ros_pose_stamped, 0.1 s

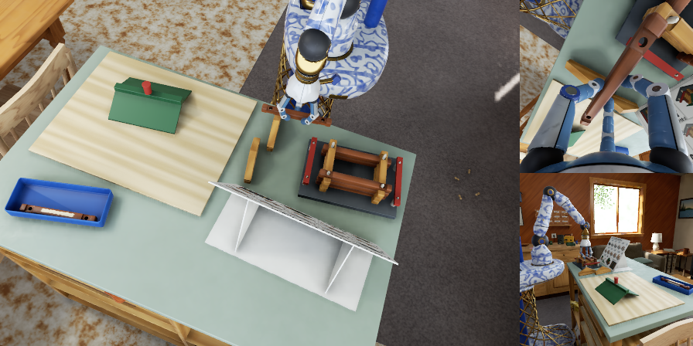R 374 -109 135, -1 -1 -100, 98 -18 -1, 31, tips 0 -12 148, 23 18 147, -23 18 147. Base. Camera 1100 -248 1022, -51 4 -86, -4 100 7
pose: {position: {x: 0.3737, y: -0.1086, z: 0.1347}, orientation: {x: -0.768, y: -0.640, z: 0.006, w: 0.001}}
gripper: {position: 0.0308}
thumb: {thumb_x: 0.0000, thumb_y: -0.0117, thumb_z: 0.1484}
index: {index_x: 0.0232, index_y: 0.0178, index_z: 0.1472}
middle: {middle_x: -0.0228, middle_y: 0.0182, middle_z: 0.1472}
base: {forward: 0.0000, left: 0.0000, turn_left: 0.000}

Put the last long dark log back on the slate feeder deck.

pose: {position: {x: 0.3919, y: -0.0588, z: 0.1398}, orientation: {x: -0.768, y: -0.640, z: 0.002, w: 0.000}}
gripper: {position: 0.0159}
thumb: {thumb_x: 0.0000, thumb_y: 0.0139, thumb_z: 0.1330}
index: {index_x: 0.0185, index_y: 0.0009, index_z: 0.1434}
middle: {middle_x: -0.0182, middle_y: 0.0013, middle_z: 0.1434}
base: {forward: 0.0001, left: 0.0001, turn_left: 0.000}
